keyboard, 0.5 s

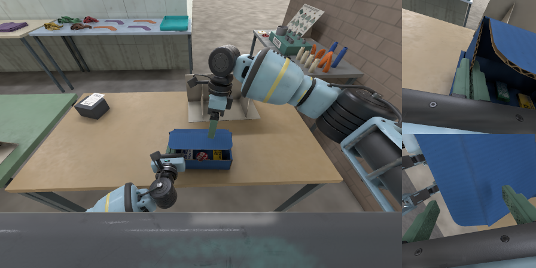R 38 378 370, -12 98 -19, 11 20 97, 93. L -115 490 376, -2 13 99, 100 -6 3, 2. Base. Head 0 49. Camera 1434, 0 75 66, 100 0 0

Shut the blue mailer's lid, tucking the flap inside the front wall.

R> a43 f43 w11 k4 q7 l4 x13 L> x2
